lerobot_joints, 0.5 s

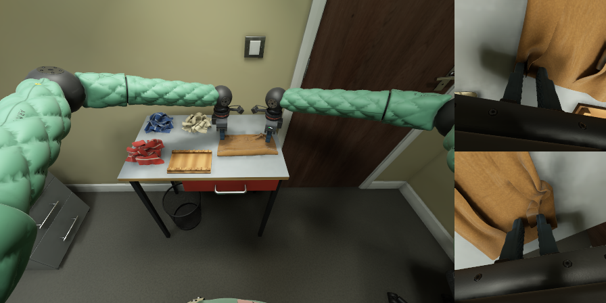R joints 84 42 -101 97 83 -76 -19, 805 -197 819, 0 0 -100, 97 -26 0, 19. L joints 88 25 -107 89 88 -72 -25, 825 22 818, 0 0 -100, -100 0 0, 19. Torso joints 660. Base. Head 0 46. Camera 147 -2 1420, 69 0 -73, 0 -100 0
{"right_j1.pos": 84.3, "right_j2.pos": 41.9, "right_j3.pos": -100.8, "right_j4.pos": 96.9, "right_j5.pos": 83.4, "right_j6.pos": -75.8, "right_j7.pos": -18.8, "right_grip.pos": 17, "left_j1.pos": 88.4, "left_j2.pos": 24.8, "left_j3.pos": -106.7, "left_j4.pos": 89.0, "left_j5.pos": 88.3, "left_j6.pos": -72.3, "left_j7.pos": -25.4, "left_grip.pos": 17, "t1.pos": 660.4, "forward.pos": 0.0, "left.pos": 0.0, "turn_left.pos": 0.0, "pan.pos": 0.0, "tilt.pos": 45.9}

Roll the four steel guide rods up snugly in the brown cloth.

{"right_j1.pos": 84.4, "right_j2.pos": 42.1, "right_j3.pos": -100.6, "right_j4.pos": 97.1, "right_j5.pos": 83.3, "right_j6.pos": -75.7, "right_j7.pos": -19.3, "right_grip.pos": 0, "left_j1.pos": 88.6, "left_j2.pos": 24.9, "left_j3.pos": -106.6, "left_j4.pos": 89.2, "left_j5.pos": 88.4, "left_j6.pos": -72.6, "left_j7.pos": -25.4, "left_grip.pos": 0, "t1.pos": 660.6, "forward.pos": 0.0, "left.pos": 0.1, "turn_left.pos": 0.0, "pan.pos": 0.0, "tilt.pos": 45.8}
